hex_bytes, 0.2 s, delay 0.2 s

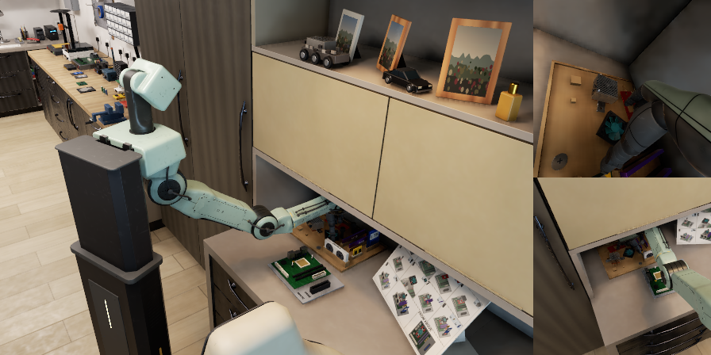R 291 1104 1586, 7 100 -1, 7 0 100, 83, tips 20 -13 148, 20 125 149, 7 53 91, -13 48 80. Base. Camera 1148, 0 47 88, 100 -1 0

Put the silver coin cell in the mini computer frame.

8207E67977AF7CD7E86E78028437FB8047A2800800800800800800800800800800
